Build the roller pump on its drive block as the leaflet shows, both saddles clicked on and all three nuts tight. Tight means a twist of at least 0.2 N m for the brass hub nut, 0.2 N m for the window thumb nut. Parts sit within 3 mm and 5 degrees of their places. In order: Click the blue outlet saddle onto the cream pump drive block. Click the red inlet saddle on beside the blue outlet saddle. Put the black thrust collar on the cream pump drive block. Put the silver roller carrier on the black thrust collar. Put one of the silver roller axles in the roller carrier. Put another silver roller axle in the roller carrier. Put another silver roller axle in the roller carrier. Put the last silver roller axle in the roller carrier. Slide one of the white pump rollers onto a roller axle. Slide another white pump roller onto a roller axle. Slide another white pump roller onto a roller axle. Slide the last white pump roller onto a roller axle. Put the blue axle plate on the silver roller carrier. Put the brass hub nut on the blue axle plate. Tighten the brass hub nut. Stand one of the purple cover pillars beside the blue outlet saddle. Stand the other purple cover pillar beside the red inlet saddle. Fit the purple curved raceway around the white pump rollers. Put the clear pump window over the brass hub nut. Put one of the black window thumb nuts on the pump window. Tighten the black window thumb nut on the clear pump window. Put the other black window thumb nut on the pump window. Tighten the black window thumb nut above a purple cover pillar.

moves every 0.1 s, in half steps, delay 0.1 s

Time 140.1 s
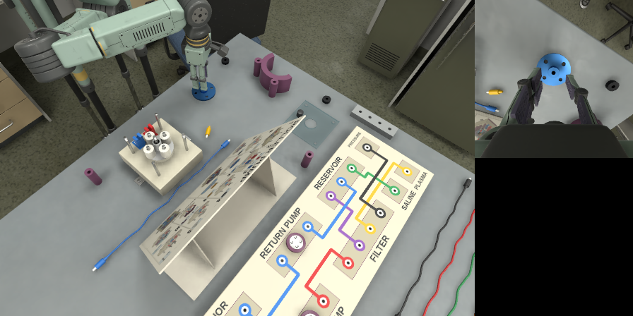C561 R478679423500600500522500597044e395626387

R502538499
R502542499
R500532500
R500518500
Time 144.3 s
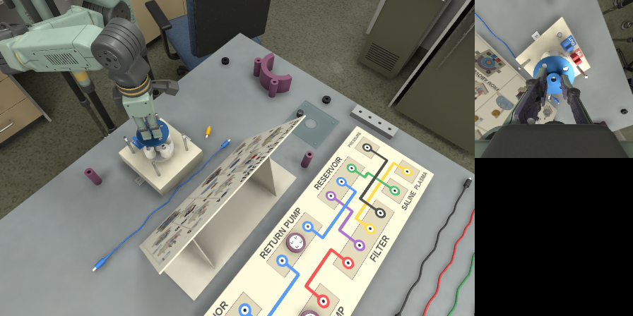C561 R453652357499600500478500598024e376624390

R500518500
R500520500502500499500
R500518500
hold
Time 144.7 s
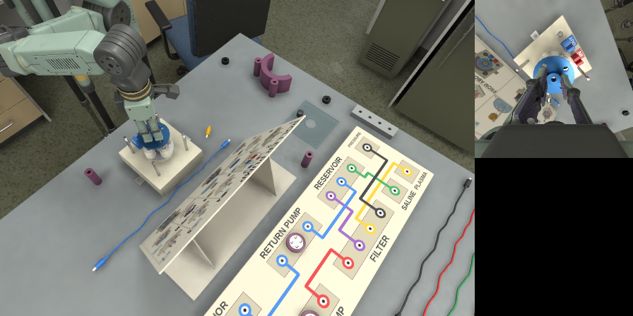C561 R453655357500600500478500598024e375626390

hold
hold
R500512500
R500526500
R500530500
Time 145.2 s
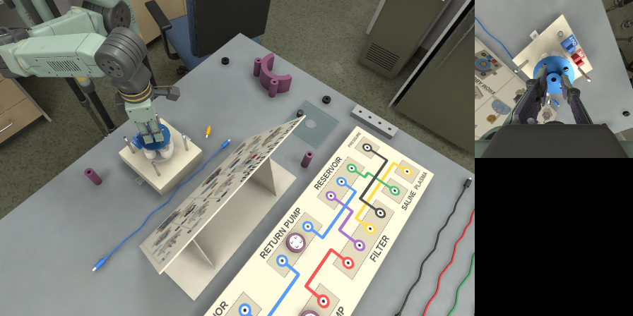C561 R453657357500600500478500598024e375627390

R500522500
R499512503
R498504501
hold
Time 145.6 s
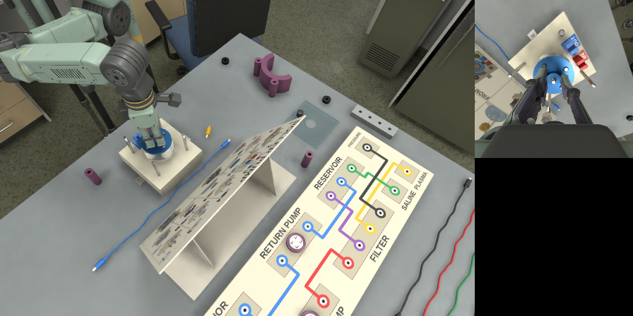C561 R453662357500600500478500598024e374630389

hold
R500502500500500500510
R500502500500500500508
hold
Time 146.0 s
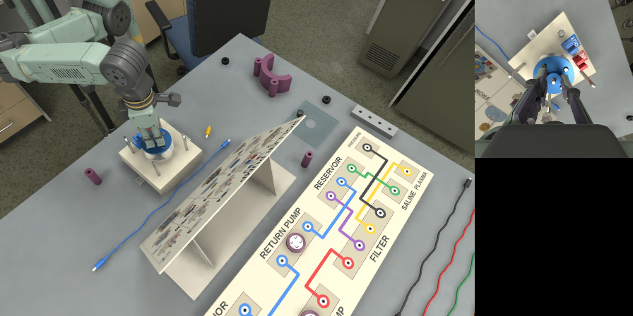C561 R453662357500600500478500598026e373630389

hold
hold
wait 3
R500484500
R504464500
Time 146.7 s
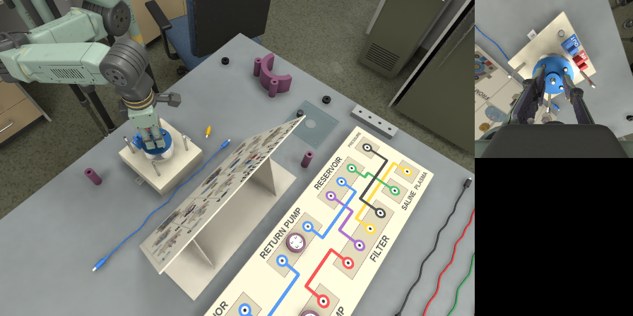C561 R453662357500600500478500598032e373630389

R524446505498494501500
R547444513496486502513
R576460521496478502500
R593482526496472502500
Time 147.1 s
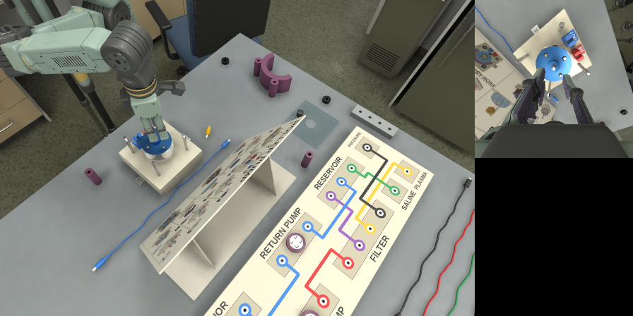C561 R458652359500600499473501596033e380624389

R603492529495470504500
R603492529495470504500
R603492529494470502500
R600494528494470502500
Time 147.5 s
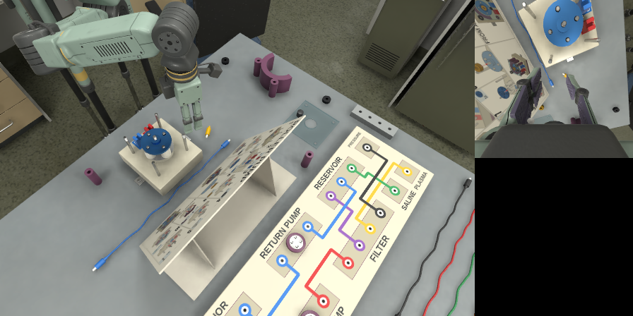C561 R478649364497600496454502589046e399621388

R600492528495470504500
R600492528495470504500
R601492530495470504500
R603494529495468504500
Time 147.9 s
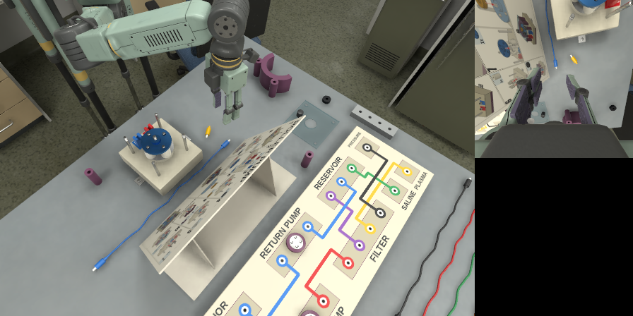C561 R500647370495600493435502576045e420620392

R602502527495470504500
R599514524495470504500
R589540517495472504500
R576564512497476503500
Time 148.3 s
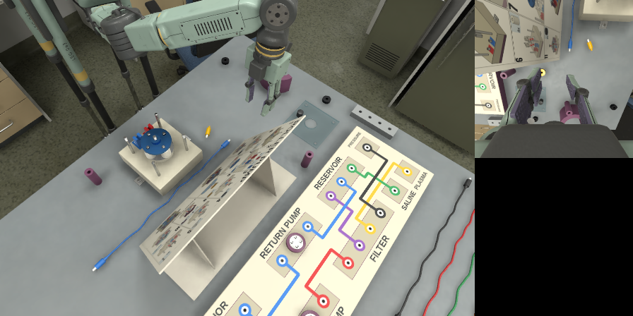C561 R521648376493599489420501560045e444620402

R555588501497482503500
R534598494498488501500
R515594489499494498500
R504582490499496498500
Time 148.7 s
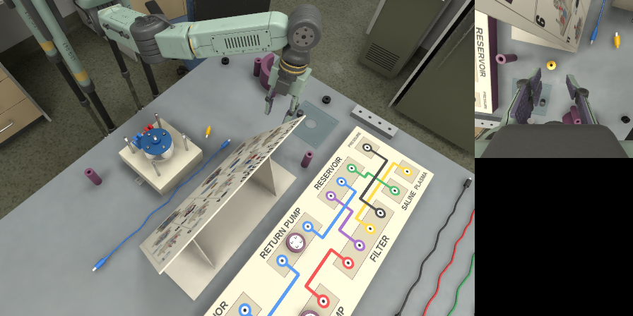C561 R534664378492599486412500548046e454629405

R501562491
R500540494500500500500
R499516498
hold
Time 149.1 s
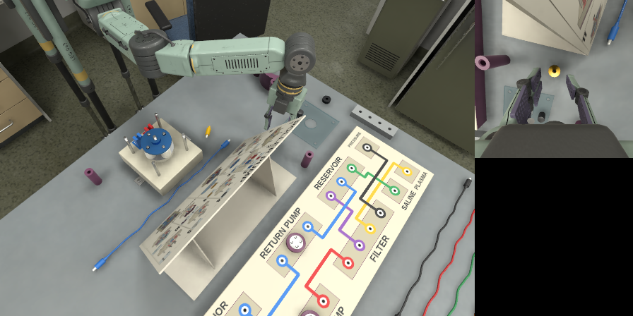C561 R534678376493599486411500546046e452635401

hold
hold
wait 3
R497512499
R497524497
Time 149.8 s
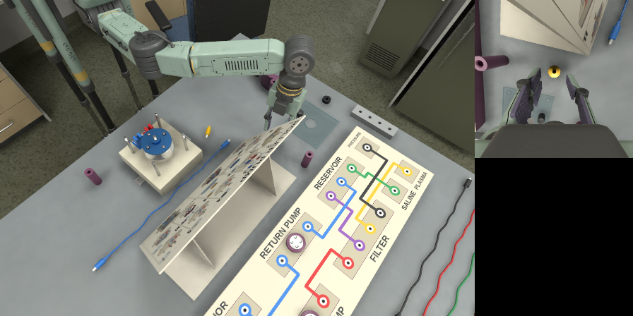C561 R534678376493599486411500546046e452635400

R495538493
R495542493
R498536494
R499524498
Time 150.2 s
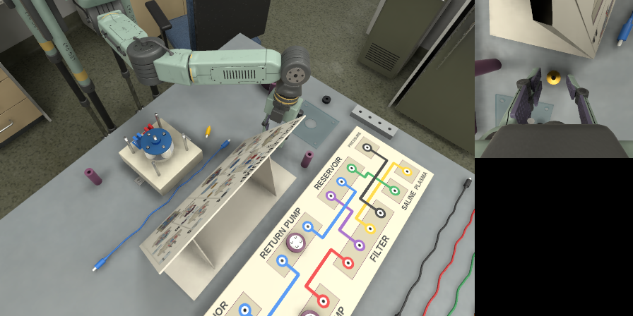C561 R533686375493599486411500546045e450638398

hold
hold
R499500498
R500500500500500500460
R500500500500500500460
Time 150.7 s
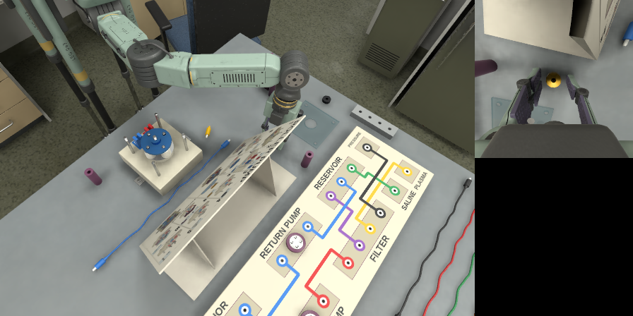C561 R533688374493599486411500546046e449640397

R500500500500500500460
R500500500500500500461
hold
hold
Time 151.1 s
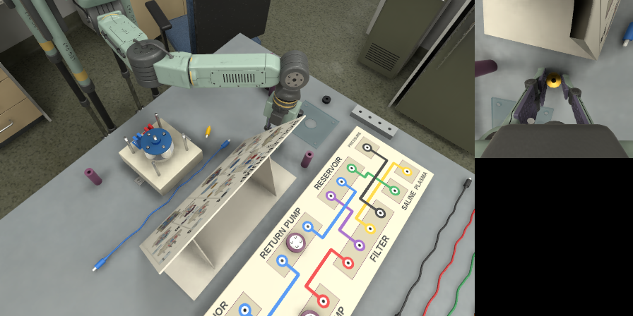C561 R533688374493599486411500546027e449640397

hold
hold
hold
hold
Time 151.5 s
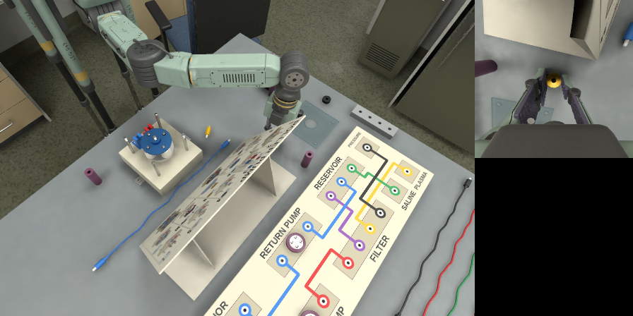C561 R533688374493599486411500546026e449640397

R501482502
R502458506
R504424509500498500500
R502402514
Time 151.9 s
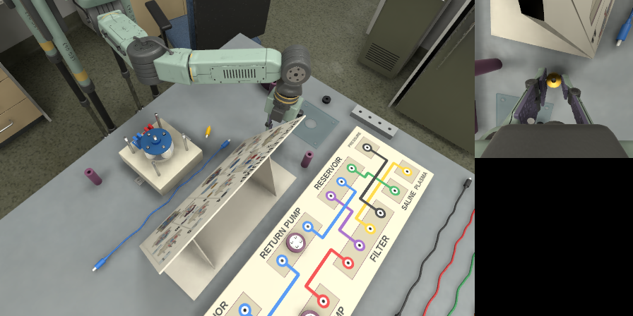C561 R534683375493599486411500546026e450638398

R495392513500494500500
R482392508500490500500
R461398501502484499500
R442412496503476501500
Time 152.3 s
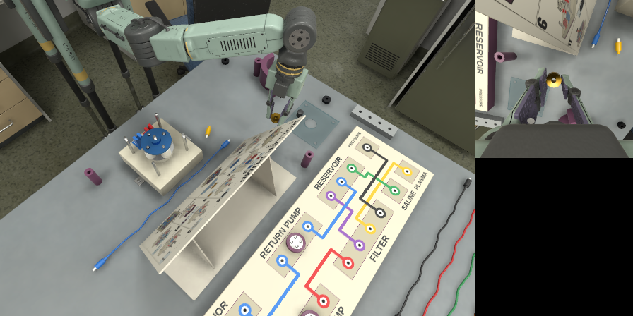C561 R531660377494599486409500541026e451627403

R420436485503470501500
R409464479503466501500
R403484475503464501500
R401496474503464501500
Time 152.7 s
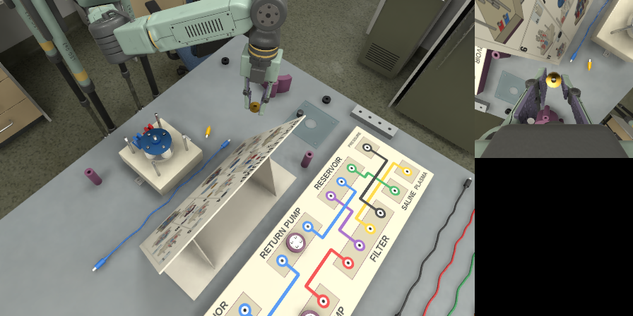C561 R514648374497599486402500519026e435620397

R400502472503462501500
R397502471503462501500
R397502471500462500500
R400502472500462500500
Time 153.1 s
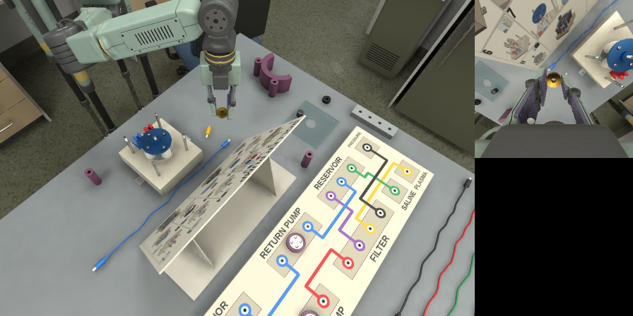C561 R493648369501599486400500492026e412621390

R402502471501464502500e406528487
R402502471501464502500e402516499
R397502471500462500500e396504510
R398500473500462500500e402508514
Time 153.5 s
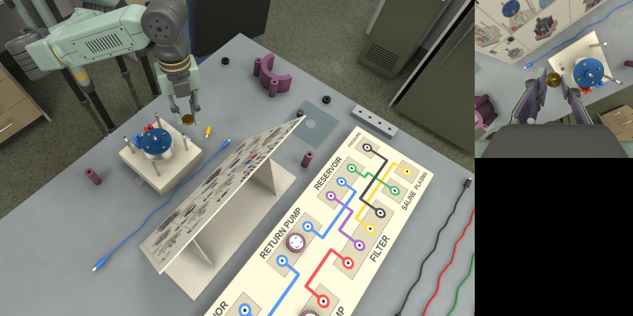C561 R472648363505599486406500465026e391625387

R408504475498466501500e417518513
R424512477498472501500e427514517
R451520486498482501500e447502518
R479522496500492500500e472498511
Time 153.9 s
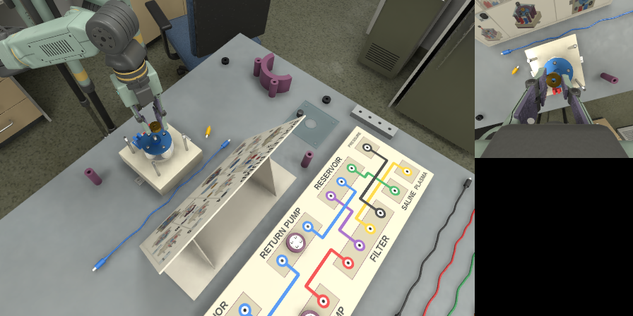C561 R453649358509599487417500444026e372627391

R496516500
hold
hold
hold
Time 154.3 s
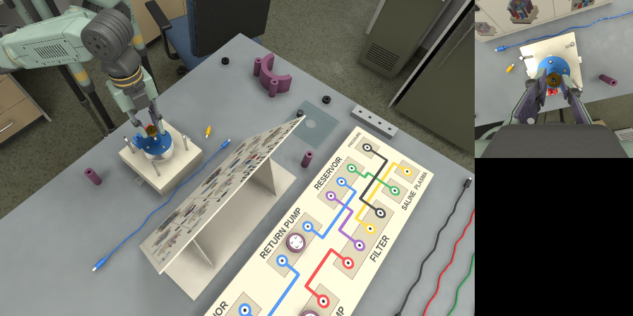C561 R452652357509599487418500443026e368627392

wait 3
R502508499
R502518499
R502522499
R500520500
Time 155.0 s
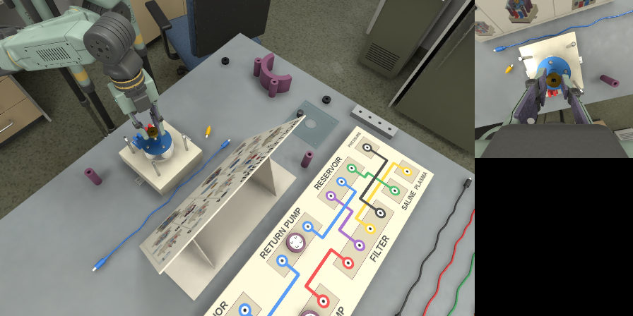C561 R452655357509599487418500443026e368628392

R501516502
R501514502
R500510500
hold
